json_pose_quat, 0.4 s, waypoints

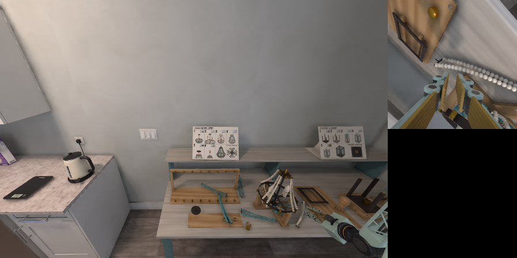R 668 -646 78, 83 -5 -56, -32 78 -53, 18. Base. Camera 72 209 1026, 91 -1 -42, -1 -100 0
{"arm": {"position": [0.668, -0.646, 0.078], "rotation": [0.435, -0.280, 0.838, -0.174], "gripper": 0.018}, "base": [0.000, 0.000, 0.000]}

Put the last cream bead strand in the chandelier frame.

{"arm": {"position": [0.660, -0.630, 0.082], "rotation": [0.387, -0.051, 0.912, -0.121]}}
